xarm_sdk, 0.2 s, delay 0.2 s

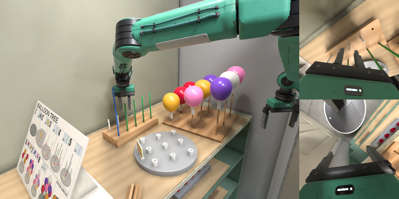R 202 -99 121, 0 0 -100, 50 87 0, 110. L 724 389 143, -1 1 -100, -48 -88 0, 33. Base. Camera -136 722 569, 80 -45 -39, -51 -86 -5
right.set_servo_cartesian([202.4, -99.1, 121.4, -180.0, 0.2, 150.0])
right.set_gripper_position(850)
left.set_servo_cartesian([724.2, 388.6, 142.6, -179.7, 0.5, -28.7])
left.set_gripper_position(252)
base.move(0.0, 0.0, 0.0)

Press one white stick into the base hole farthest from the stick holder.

right.set_servo_cartesian([202.5, -99.0, 121.4, -180.0, 0.1, 150.0])
left.set_servo_cartesian([723.5, 387.1, 106.1, -179.7, 0.5, -28.6])
